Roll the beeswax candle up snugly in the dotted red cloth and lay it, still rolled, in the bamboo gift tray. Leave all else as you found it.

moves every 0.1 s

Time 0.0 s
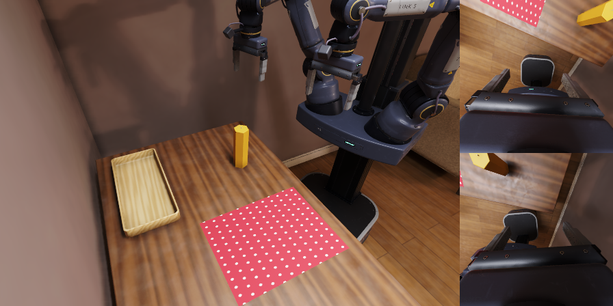C539 R516597468500600500432500574110e557536535 L567592411500600500432500574110e644532424

R501499500 L501499500
B502502499
B506508496
B513515491
B520522487
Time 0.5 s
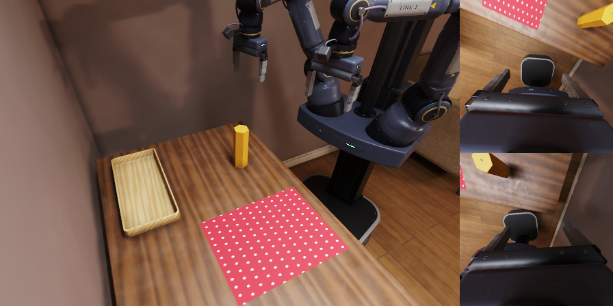C539 R515597465500600500434500575110e557536532 L565592407500600500434500575110e643532420

B525529483
B530535480
B536540476
B540544474
B542548472
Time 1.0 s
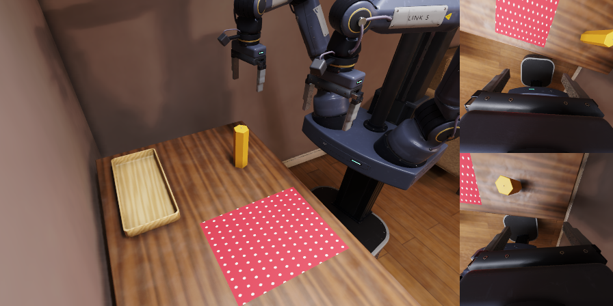C539 R513597447500600500440500580110e560536512 L558592386500600500440500580110e637532394

B545550470
B546551470
L501500500 B545550471
B544550470
B541546473
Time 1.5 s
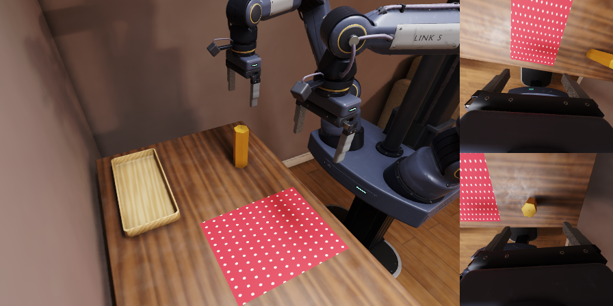C539 R508597425500600500450500587110e562536484 L545592358500600500450500587110e625532358

R502499502 B538543475
B534538477
B530534480
B524528484
B518521488
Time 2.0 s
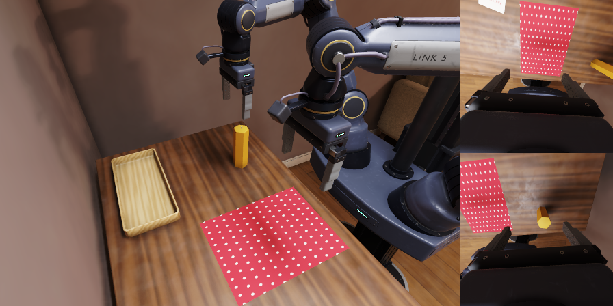C539 R503597410500600500457500590110e562536464 L535592341500600500457500590110e614532333

B512514492
hold
hold
hold
hold
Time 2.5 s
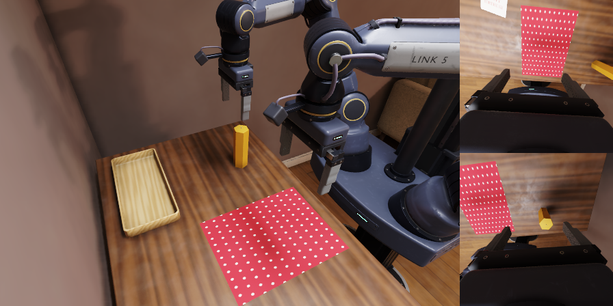C539 R503597409500600500457500590110e562536460 L534592340500600500458500591110e612532328

hold
hold
hold
R502502504498498502480 L505503498500503500460
R503506508495495504500 L510507496500507500460
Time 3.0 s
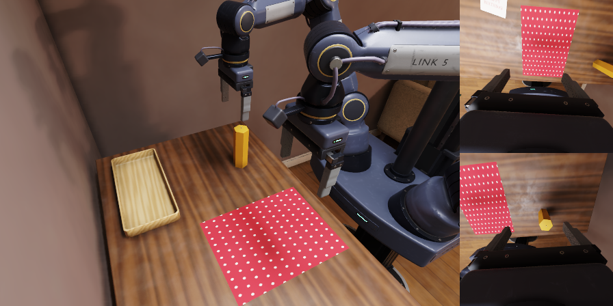C539 R502598410498600498455501589110e563536461 L535593339500600500461500592110e612532328

R505509514492492507500 L515512494500512500460
R506511517490490509500 L518515492500515500500
R507513518489489509500 L520517491500517500460
R507514518488489509500 L521517491500517500460
R506513518488489510500 L520517491500517500460
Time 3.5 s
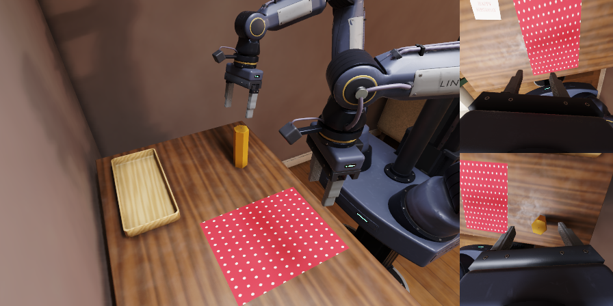C539 R505606419485596476438510578090e582531463 L545602335500600500489500599049e620531324

R507513519488489510500 L520517491500518500466
R507512519489488510500 L520517491500517500500
R507512519489488510500 L520517492500517500500
R507512518489489509500 L520517492500517500500
R508512519489489509500 L521517491500517500500
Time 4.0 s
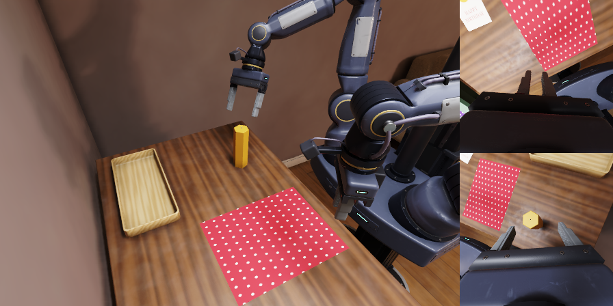C539 R509613429476585452422512561090e593529459 L555612330500600500522500598022e628530321

R508512519489488510500 L521517491500517500500
R508512518489488510500 L520517491500517500500
R508513519489488510500 L520518491500517500500
R508512519489489510500 L520518491500517500500
R508511519488489510500 L521517492500518500500
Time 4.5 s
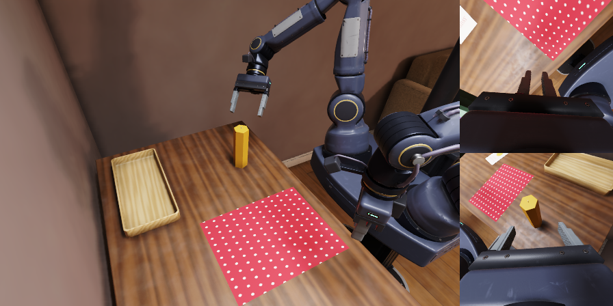C539 R513620440475567430409507540090e586530461 L566622325500600500553500585022e636530319

R508513516489489510500 L520516492500517500500
R504520503490489509500 L520517491500517500500
R500525488492491508500 L520518491500517500500
R497523480495495505500 L520518491500517500500
R497517480 L521517491500517500500
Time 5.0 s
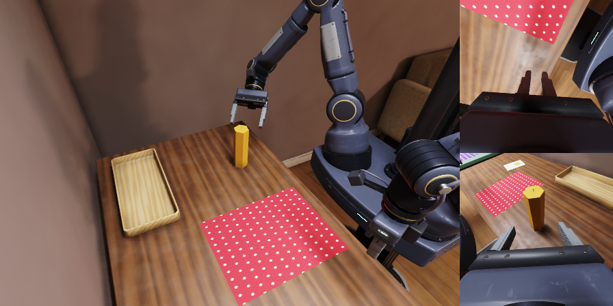C539 R513631437478552418403500526090e569536468 L576632320500600500577500563022e641531318

R499508487 L520517491500517500500
L519516491500516500500
L516513493500513500500
L512509496500509500500
L506504498500505500500
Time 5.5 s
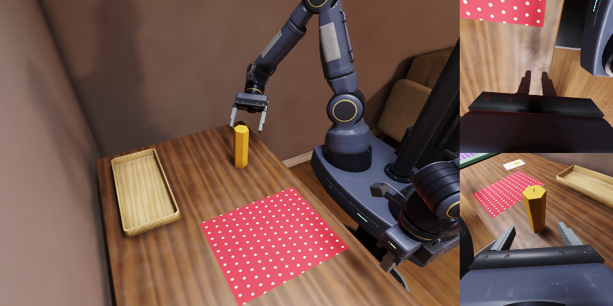C539 R512632435478553418403500526090e568537468 L584639317500600500590499543022e644531318

hold
hold
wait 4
R501499500 L502499500
hold
hold
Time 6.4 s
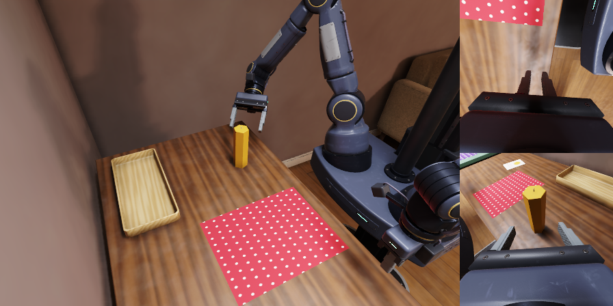C539 R512632435478553418403500526090e568537468 L584639316500600500590500543022e645531318

hold
R499503493500500500495
R497506486
R495509481
R495511478
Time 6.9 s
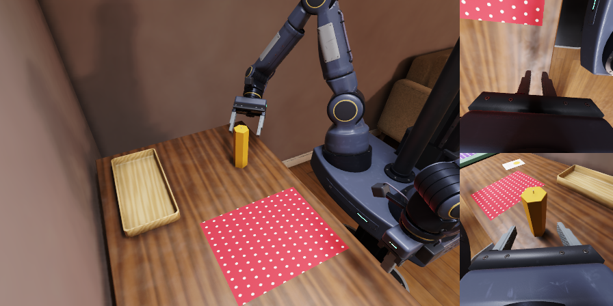C539 R511635429478553418403500526085e565538469 L584639316500600500590500543022e645531318

R495512477
R494512478
R495510481
R496508484
R499504491 L501500500
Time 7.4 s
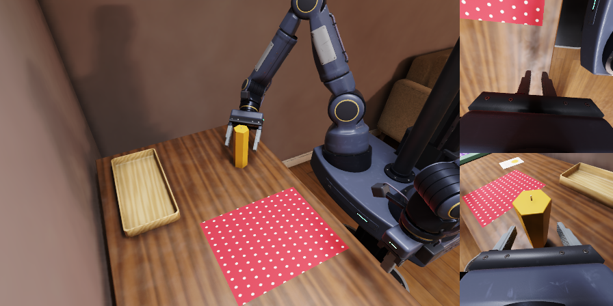C539 R507641418478553418403500526085e558541469 L584639316500600500590500543022e645531318

hold
R501499500
R501499500500500500460
R501499500500500500460
R501499500500500500460
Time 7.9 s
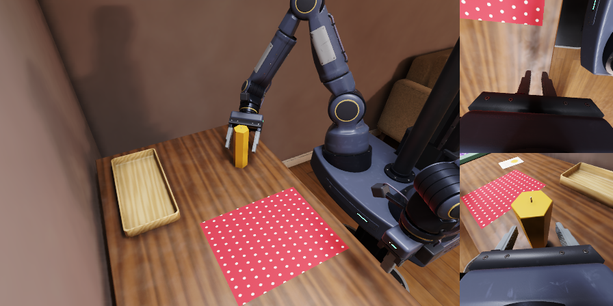C539 R507641417478553418403500526073e558541469 L584639316500600500590500543022e645531318

R501499500500500500460
R501500500500500500460
R501500501500500500460
R501500501500500500490
R501500500500500500490
R501500500500500500490
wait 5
R501488500501500500500
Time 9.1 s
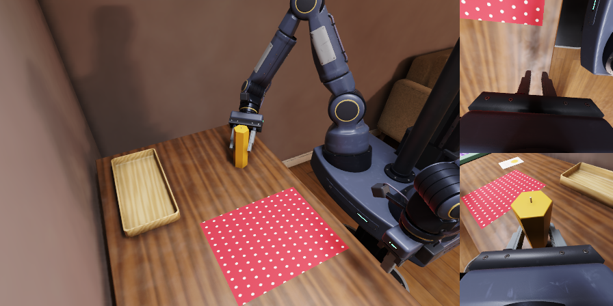C539 R507641417478553418403500526049e558541469 L584639316500600500590500543022e645531318

R502478497502499501500
R505478488507497502500
R509486480513495501500
R511494475516494501500
R511502474517494502500
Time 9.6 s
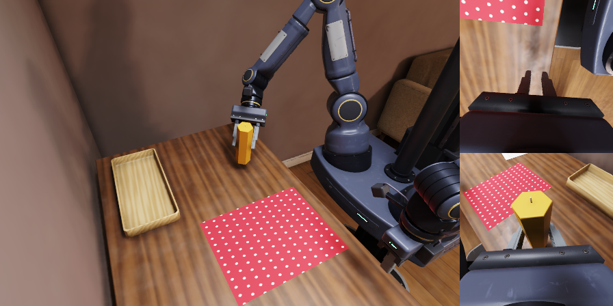C539 R510634410482566427402495519049e569534464 L584639316500600500590500543022e645531318

R510505475517494502500
R510505475517494501500
R511505475517494501500
R510505475517494502500
R510504476517494502500
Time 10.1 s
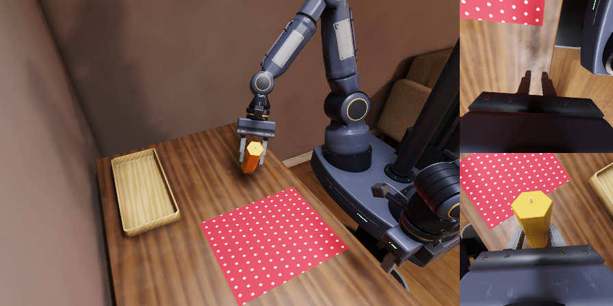C539 R515637396487586451401488504049e569533459 L584639316500600500590500543022e645531318

R510504476517494502500
R510504476517495502500
R510504475518495502500
R509504476518494502500
R509503477517494502500
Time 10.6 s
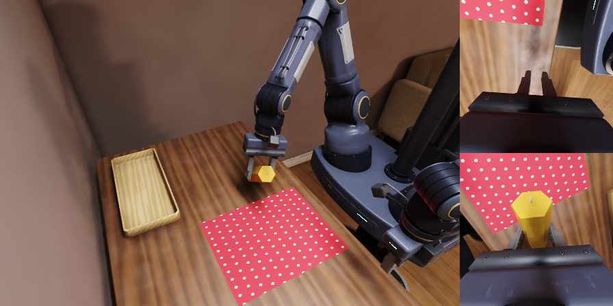C539 R520640382488597481402486488049e561533443 L584639316500600500590500543022e645531318

R510503476517494502500
R510503476516494502500
R509503476516494502500
R509503476517494502500
R509502476518494502500
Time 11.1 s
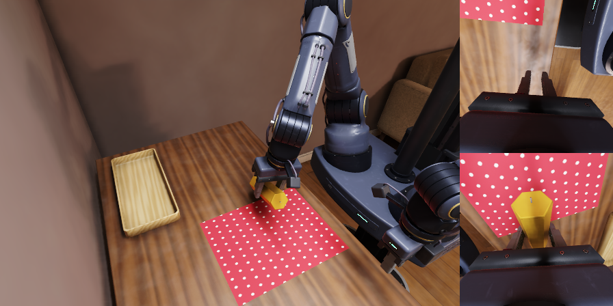C539 R525642369485598511404489473049e558536419 L584639316500600500590500543022e645531318

R509502476518494502500
R509502475517494501500
R509503476517494501500
R508506478516494502500
R507510480513495502500
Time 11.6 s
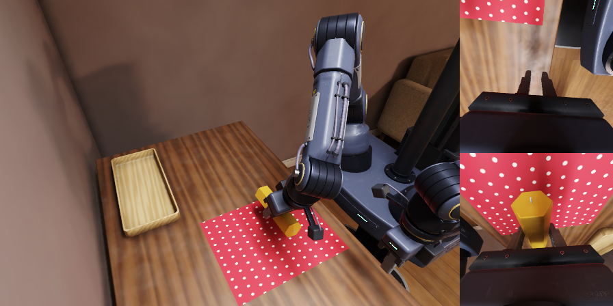C539 R529645355480589541408497460049e559547393 L584639316500600500590500543022e645531318

R505516487509497501500
R503519495
R501513500501499500500
hold
hold
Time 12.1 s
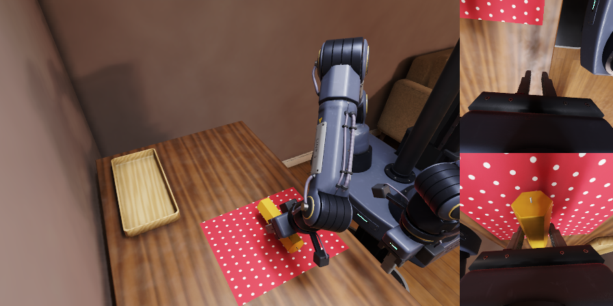C539 R531652351477585548410500457049e559554384 L584639316500600500590500543022e645531318

hold
hold
hold
R500499502
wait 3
R502504502
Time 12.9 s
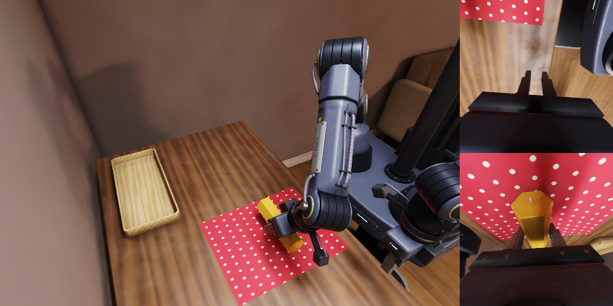C539 R530652351477585548410500457049e559554384 L584639316500600500590500543022e645531318

R503509503
R502509503
R501506502500499500523
hold
R501500501500500500500
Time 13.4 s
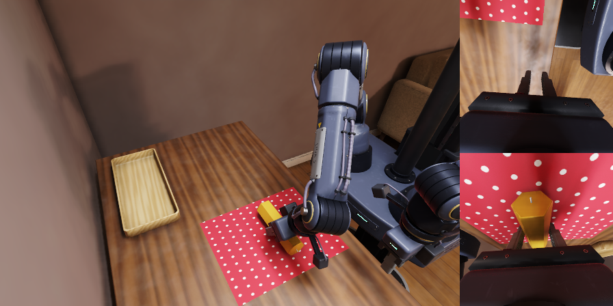C539 R531656352477585548410500456049e559556383 L584639316500600500590500543022e645531318

hold
hold
hold
hold
hold
R500488501 L497501507
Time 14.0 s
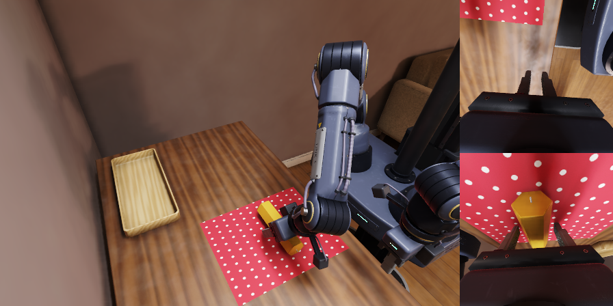C539 R531655352477585548410501456072e559556383 L584639316500600500590500543022e645531318

R501477503499500500500 L494504514
R506472511495500498500 L491506520
R511474522492500496460 L489507524
R516486532488500494460 L487508528
R520498537485500492460 L486509530
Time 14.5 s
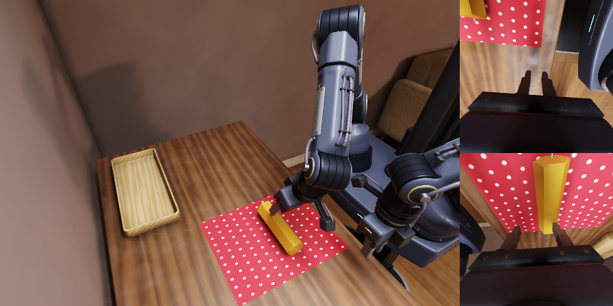C539 R537645362483592534410500456060e560543399 L578643328500600500590500543022e635531317

R521503540484500492460 L486510530500499501500
R522503540483501492470 L486511529
R522503539484501492500 L489512524
R520505537485500492500 L492514518500500500500
R516512528488500494500 L495514511
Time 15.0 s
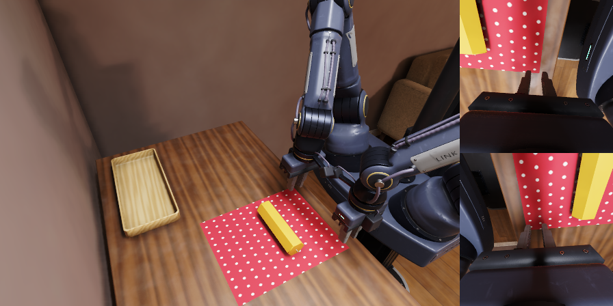C539 R548648383497600505410500456023e562533430 L572651341500600500590500543022e619532320

R511519519492500496500 L497514507
R506521510 L499514504
R502520504499500499500 L500513502
R502512501 L500508501
hold
